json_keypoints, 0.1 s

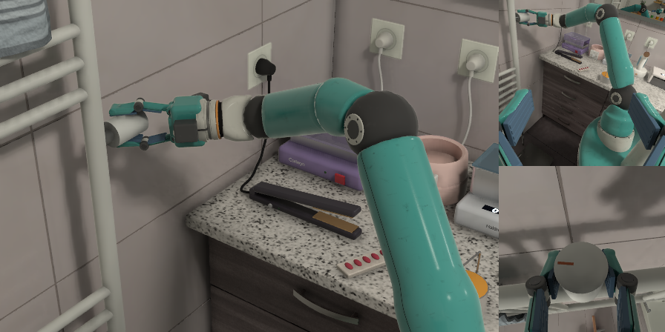R 510 -659 1182, 100 -3 -8, -7 5 -100, 42. L 324 69 1289, -19 -98 -11, -97 17 16, 96. Camera 302 505 1776, 0 -87 -50, -100 0 0
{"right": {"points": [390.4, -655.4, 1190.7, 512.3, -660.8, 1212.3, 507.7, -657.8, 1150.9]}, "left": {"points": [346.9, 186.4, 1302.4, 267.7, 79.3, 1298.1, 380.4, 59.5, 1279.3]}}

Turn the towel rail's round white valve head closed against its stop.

{"right": {"points": [390.8, -655.4, 1175.0, 508.6, -658.1, 1209.3, 512.2, -660.5, 1157.4]}, "left": {"points": [346.7, 186.7, 1302.4, 267.5, 79.5, 1298.1, 380.3, 59.8, 1279.3]}}
